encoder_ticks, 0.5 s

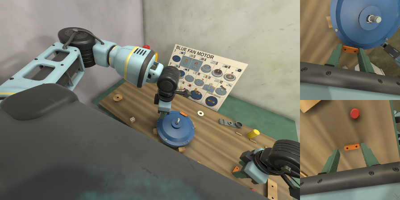R joints 87 61 -100 125 -110 75 0, 341 -268 46, -1 0 -100, -92 39 1, 53. L joints 107 32 -106 113 88 -76 8, 397 113 130, 0 0 -100, -95 -30 0, 39. Torso joints 496. Base. Camera 110 36 576, 57 30 -77, 46 -89 0
3043,2741,905,3466,799,2902,2050,53,3268,2407,843,3334,3050,1180,2145,39,496,0,0,2048

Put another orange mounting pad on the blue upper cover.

3043,2741,905,3466,798,2902,2050,53,3235,2421,813,3405,2986,1199,2253,35,496,0,0,2048
